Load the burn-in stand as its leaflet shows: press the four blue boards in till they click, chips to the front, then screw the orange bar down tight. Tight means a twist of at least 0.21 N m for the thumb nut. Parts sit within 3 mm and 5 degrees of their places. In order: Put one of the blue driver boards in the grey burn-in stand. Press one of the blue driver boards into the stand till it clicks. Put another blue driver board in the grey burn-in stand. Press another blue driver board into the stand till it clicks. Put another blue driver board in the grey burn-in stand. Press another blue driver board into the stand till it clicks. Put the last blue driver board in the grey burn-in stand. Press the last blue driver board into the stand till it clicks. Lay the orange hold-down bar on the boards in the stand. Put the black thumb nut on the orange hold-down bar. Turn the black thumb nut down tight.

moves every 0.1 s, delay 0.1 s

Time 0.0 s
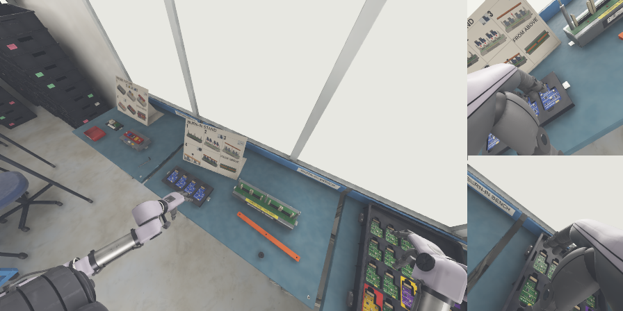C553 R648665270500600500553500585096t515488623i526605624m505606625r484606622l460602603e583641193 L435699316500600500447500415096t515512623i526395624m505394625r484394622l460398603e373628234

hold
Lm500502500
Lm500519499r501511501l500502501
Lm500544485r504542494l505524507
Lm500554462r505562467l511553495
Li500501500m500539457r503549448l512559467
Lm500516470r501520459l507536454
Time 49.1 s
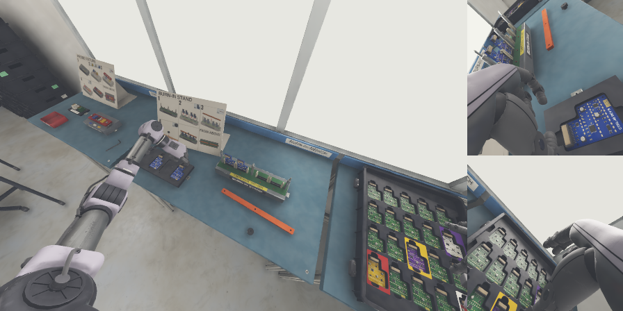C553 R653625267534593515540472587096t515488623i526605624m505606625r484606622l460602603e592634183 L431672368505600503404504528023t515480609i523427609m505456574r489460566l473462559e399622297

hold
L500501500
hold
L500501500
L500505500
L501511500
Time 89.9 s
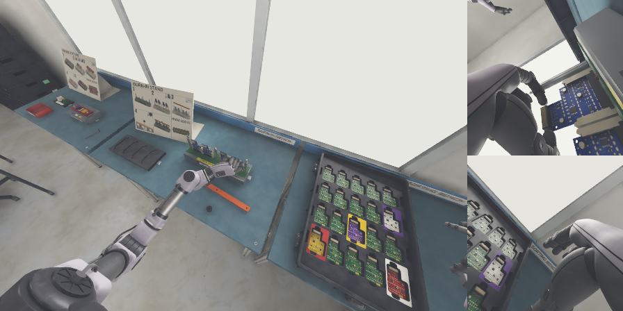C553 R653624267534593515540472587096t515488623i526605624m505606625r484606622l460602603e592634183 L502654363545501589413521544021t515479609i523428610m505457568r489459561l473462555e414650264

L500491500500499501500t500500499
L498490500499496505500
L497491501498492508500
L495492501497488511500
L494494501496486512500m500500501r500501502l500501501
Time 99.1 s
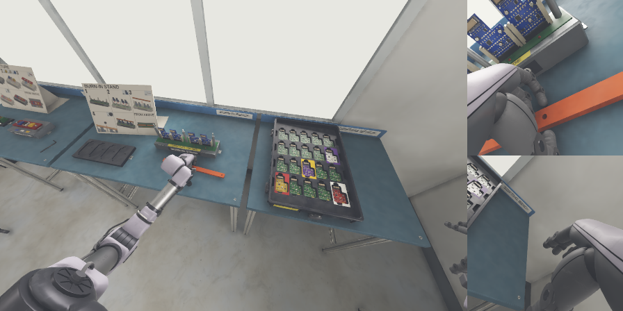C553 R653625267534593515540472587096t515488623i526605624m505606625r484606622l460602603e592634183 L442688369501600502490502400020t515479608i523430609m505456574r489460566l473463559e407647268

Lt500489500
Li499505500
Lt501502499i500504498
Lt501493496i499512493m500500498r500500498l500500498
Lt502484492i498519487m500500497r500500497
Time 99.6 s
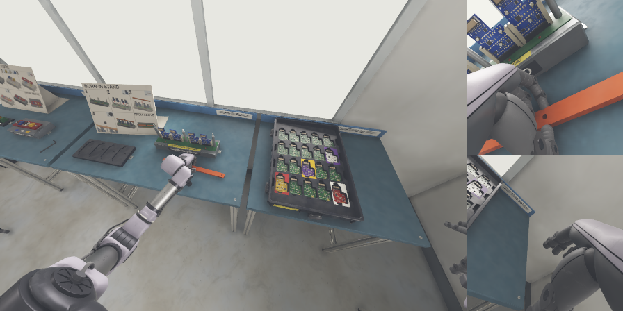C553 R653625267534593515540472587096t515488623i526605624m505606625r484606622l460602603e592634183 L442688369501600502490502400010t515473608i522438609m505456574r489460566l473463559e407647268

L500500500t503480492i499519488m500500497r500500497l500500497
L500499500t503478491i498522487m500500497r500500497
L500496500t503477490m500500497r500500497l500500498
L500492500i498522485m500500497r500500497l500500498
L500485500t503479489i498521485m500500497r500499497l500500498
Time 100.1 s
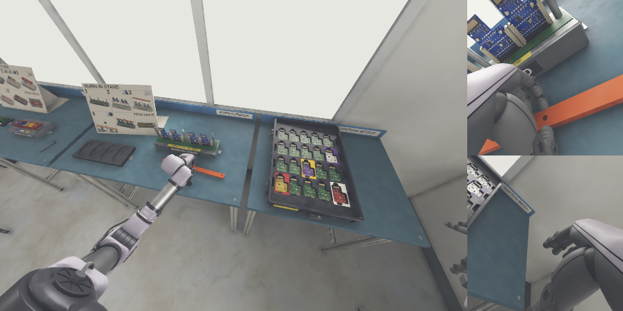C553 R653624267534593515540472587096t515488623i526605624m505606625r484606622l460602603e592634183 L442687369501600502491502400009t515472608i522440610m505456569r489460561l473463555e407646268

L500478501t504480491i499520487m500500497r500499497l500499498
L498470504t504482492i499519488m500500497l500499498
L495463510i499518488m500500497r500499498
L491458518500499500500t503483493i499517489l500499499
L487454525499498500500t503484493m500499498r500499499l500499499
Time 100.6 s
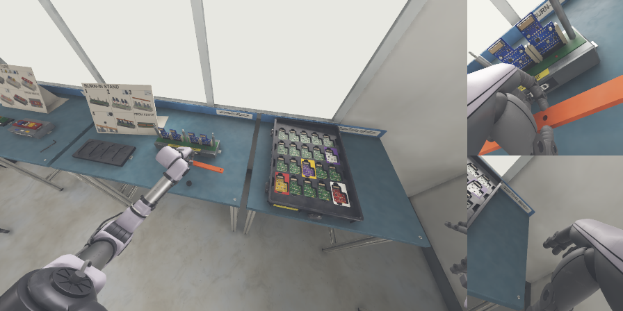C553 R653624267534593515540472587096t515488623i526605624m505606625r484606622l460602603e592634183 L440673371500600503491503400009t515472608i522440610m505456564r488458557l473462552e403643272

L485453529499497500500i499516490r500499499
L484452531500497500500l500499499
L485455534500497500500t503485493
L486463537500497500500
L488472543
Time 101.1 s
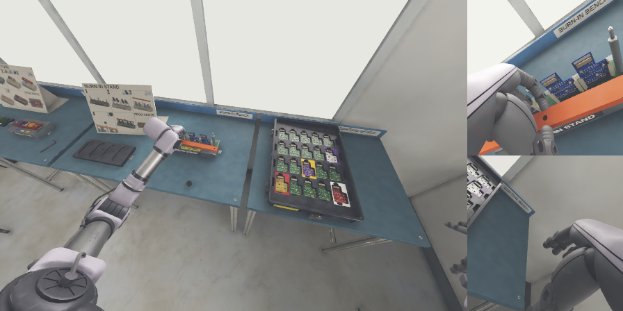C553 R653625267534593515540472587096t515488623i526605624m505606625r484606622l460602603e592634183 L433650387501600502496502400010t515472608i522440610m505455563r488457555l472460551e400631288

L491483548501498501500
L494493543501498501500
L498498531
L498500519
hold
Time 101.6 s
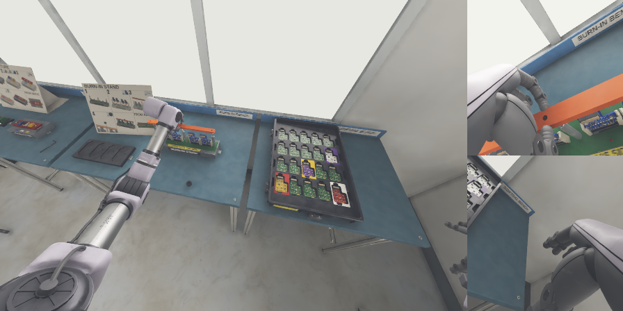C553 R653624267534593515540472587096t515488623i526605624m505606625r484606622l460602603e592634183 L429643405501600502498502400010t515472608i522440610m505455563r488457555l472460551e416622304

hold
hold
hold
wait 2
L500500501
hold
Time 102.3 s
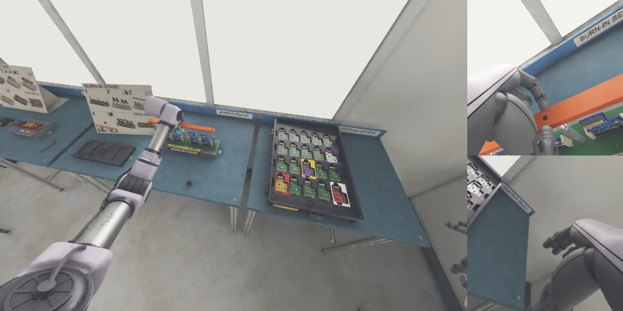C553 R653625267534593515540472587096t515488623i526605624m505606625r484606622l460602603e592634183 L429644407500600502498502400010t515473608i522440610m505455563r488457555l472460551e418622305

hold
hold
L500501501
L500503501
L500506500501499499500
L500507500
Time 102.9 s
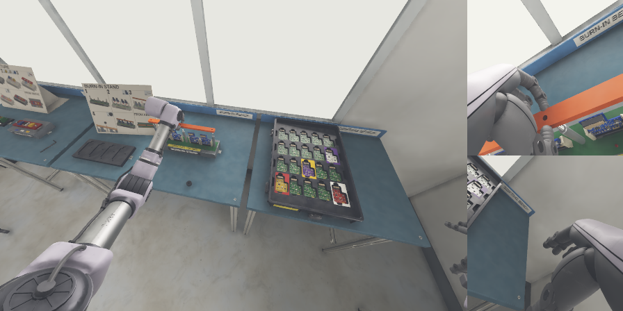C553 R653624267534593515540472587096t515488623i526605624m505606625r484606622l460602603e592634183 L429644408500600503499503400010t515472608i522440610m505455563r488457555l472460551e418621305

L499508500
L500507501501500500500
L500506500
L500506500501500500500
L500505500
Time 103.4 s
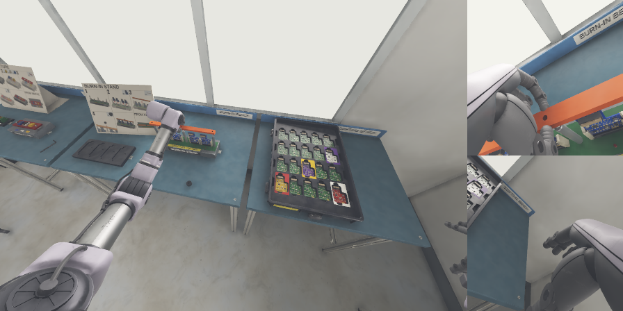C553 R653624267534593515540472587096t515488623i526605624m505606625r484606622l460602603e592634183 L429648408501600504499504400010t515473608i522440610m505455563r488457555l472460551e418623304

L500504500
hold
hold
hold
L499502501
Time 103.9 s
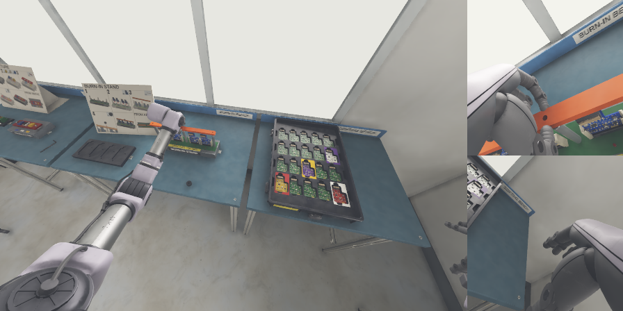C553 R653624267534593515540472587096t515488623i526605624m505606625r484606622l460602603e592634183 L429650408501600505499505400010t515472608i522440610m505455563r488457555l472460551e418624303

L499504501
L500507500
L500508500501500501500
L500508500
L499506500
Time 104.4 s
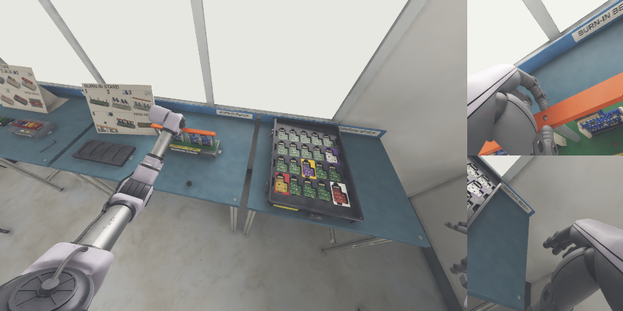C553 R653625267534593515540472587096t515488623i526605624m505606625r484606622l460602603e592634183 L429652408500600505499505400010t515472608i522440610m505455563r488457555l472460551e418625303

L500503500
L500501500
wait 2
Lt501492497i499509495
Lt500500501i500501500
Lt500501500i500499500
hold
Lt500501499i500499499
Lt500502500
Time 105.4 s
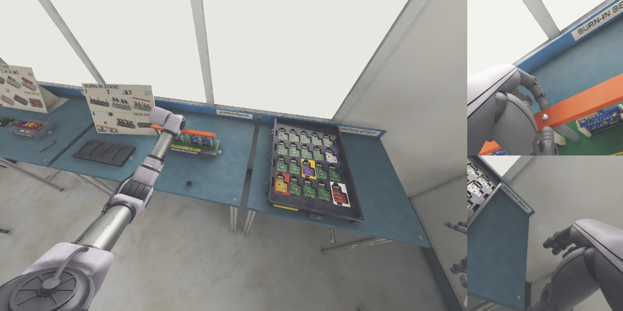C553 R653625267534593515540472587096t515488623i526605624m505606625r484606622l460602603e592634183 L429654408500600505499505400012t515474608i522438610m505455563r488457555l472460551e418625302

Lt500506501i500495500m500500501r500500501
Lt500508501i501490500m500501505r500502505l500501504
Lt501504500i501492500m500502507r500503506
Lt501499499i501497499m500501507r500502507l500501505
L500495500t500497499m500500506r500500505l500501504
L500486500t500497500r500500504l500501504
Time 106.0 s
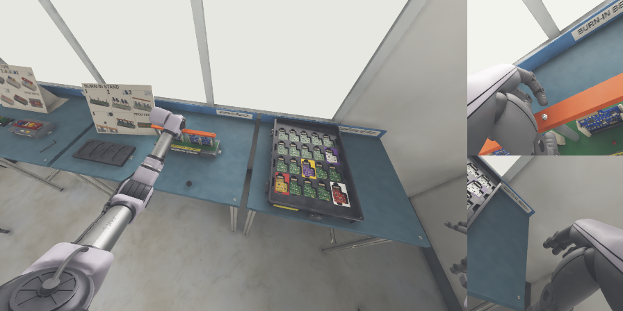C553 R653625267534593515540472587096t515488623i526605624m505606625r484606622l460602603e592634183 L429654408500600505499505400022t515480609i523429610m505457570r489460562l473461555e418625302

L500478501m500500503
L499475501
L499481500
L500490500
hold
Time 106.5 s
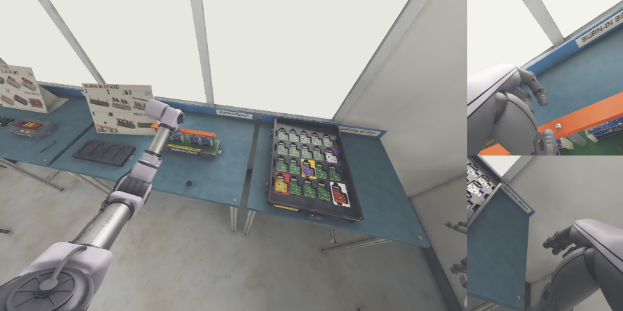C553 R653624267534593515540472587096t515488623i526605624m505606625r484606622l460602603e592634183 L428645408500600506499506400019t515478609i523429609m505457574r489460566l473462559e417623304

L501500500
hold
hold
Li500500501
Lt500502503i500496506m500500504
Lt500511512i501486514m500495523
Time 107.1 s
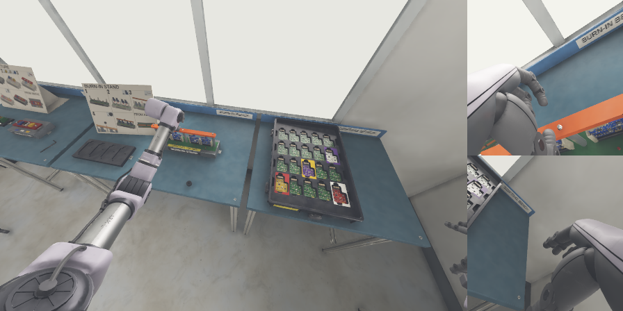C553 R653624267534593515540472587096t515488623i526605624m505606625r484606622l460602603e592634183 L429644408500600505499505400019t515477609i523429610m505457574r489460566l473462559e417622304

Lt500524515i502474514m500472543
Lt500529510i502475508m500448543
Lt500523502i502482500m500446524
Lm500468506
Lm500484500
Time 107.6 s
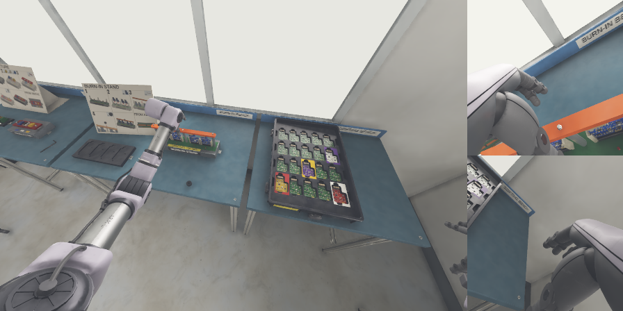C553 R653625267534593515540472587096t515488623i526605624m505606625r484606622l460602603e592634183 L429644408500600505499505400090t515508624i526397625m505409625r489460566l473462559e417622304

hold
hold
hold
L500500492500499500500t500495502i500498500m500501500
L501499482500498500500t500491502i500502500m500504500
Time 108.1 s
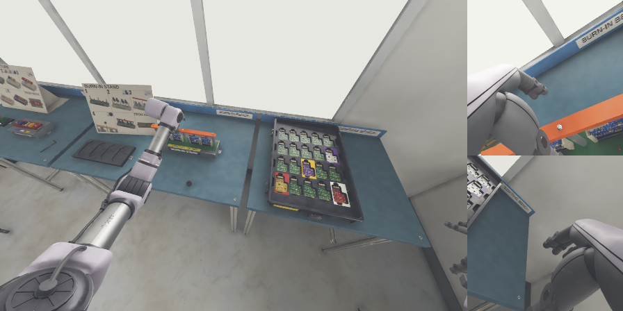C553 R653624267534593515540472587096t515488623i526605624m505606625r484606622l460602603e592634183 L429644408500600505499505400096t515512623i526398626m505394625r489460566l473462559e417622304

L501500466499496500500t500488501i499506500m500508500
L502499454499494500500t500488500i499509500m500510500
L502500446499492500500t500490500i499509500m500510500
L503501443498492500500t500491500i499509500m500510500
L506508444498491499500t500490500i499510500m500511500
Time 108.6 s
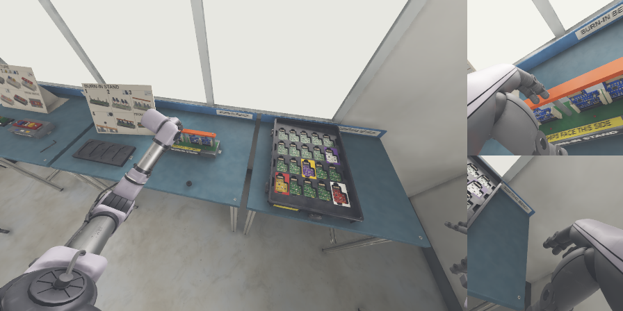C553 R653624267533593515540472587096t515488623i526605624m505606625r484606622l460602603e592634183 L430644387499600505509506401072t515495625i525409626m505406625r489460566l473462559e403628293

L509516447498490499500t500489500i499511500m500511500
L513527452497488499500t500490500i499511500m500511500
L515533455497488499500t500498500i500504500m500510500
L517537457498488499500t500498500i500504500m500505500
L516537457498488500500
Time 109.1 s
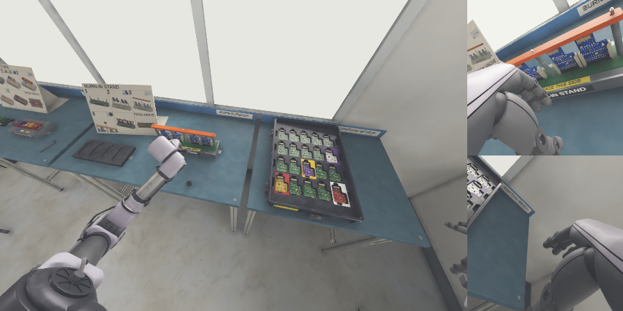C553 R653624267534593515540472587096t515488623i526605624m505606625r484606622l460602603e592634183 L435653364500600503526503404045t515483625i523423626m505422626r489460566l473462559e398638276

L515537458498487500500t501488498i499508499m500505499r500500498l500500499
L514533461498488500500t500499500i500502500m500502500r500500501l500500501
L511525471498491500500t499501500r500500501
L507517481498494500500
L503508491i500499500m500499500
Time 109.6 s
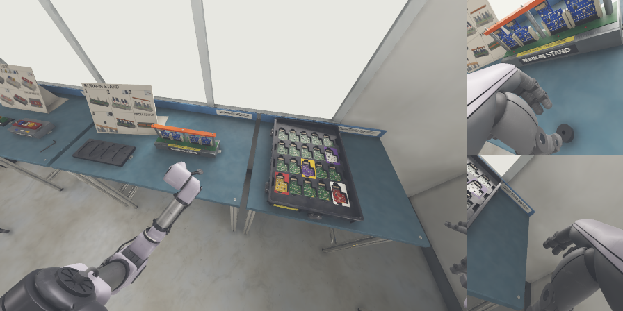C553 R653624267534593515540472587096t515488623i526605624m505606625r484606622l460602603e592634184 L443671343500600500546500411038t515480624i523427626m505426625r489460566l473462560e416653256

L501503497
hold
hold
L500505501
L499511502
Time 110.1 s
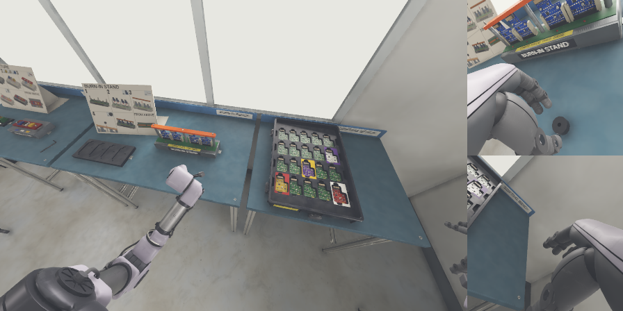C553 R653625267534593515540472587096t515488623i526605624m505606625r484606622l460602603e592634183 L443672342500600500548500412039t515481624i523426626m505426625r489460566l473462560e419655253

L499517503
L499518504
L499517503
L500513501
L500509500
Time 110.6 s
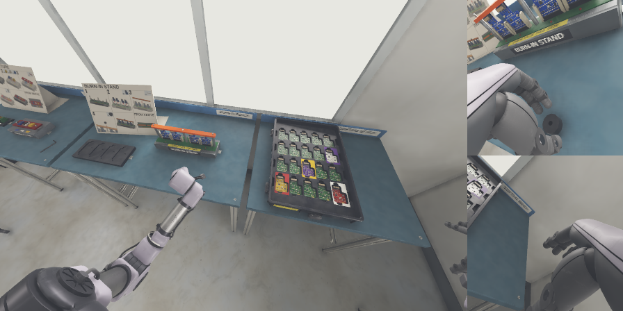C553 R653624267534593515540472587096t515488623i526605624m505606625r484606622l460602603e592634183 L443680343500600499547499412039t515481624i523426626m505426625r489460566l473462560e419655251

L500506500
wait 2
L500500500
hold
Lt500498500i500503500m500502500
Lt500495500i499506500m500505500
Lt500491500m500508500
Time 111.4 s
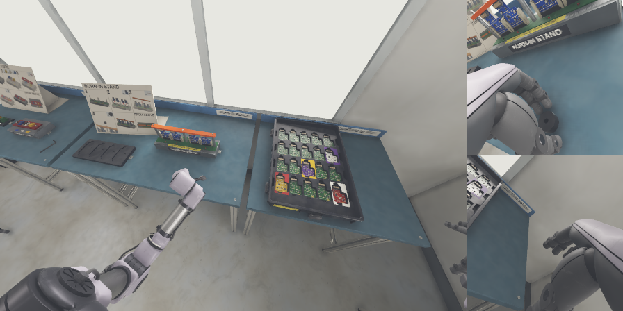C553 R653625267534593515540472587096t515488623i526605624m505606625r484606622l460602603e592634183 L443683343500600500547500412039t515481624i523426626m505426625r489460566l473462560e419655250

Lt500496500i499506500m500505500
Lt500496500i499506500m500505500
Lt500496500m500504500
Lt501488497i500506498m500506498r500500499l500500499
Lt503477492i499511495m500510495r500500497l500500497
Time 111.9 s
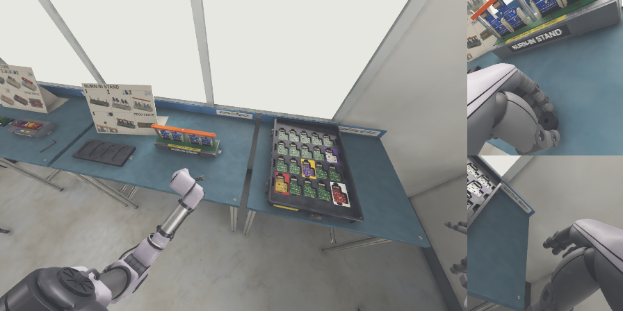C553 R653625267534593515540472587096t515488623i526605624m505606625r484606622l460602603e592634183 L443683343500600500547500412023t515473625i522435626m505435626r489460566l473462560e419655250

Lt503477492i499512496
L500499500t502484495i499509497m500506497r500500497l500500498
L500497500t501487496i499508498r500500497l500500498
L500494500m500506498r500500497l500500498
L500491501t501488496m500505498r500500497l500500498
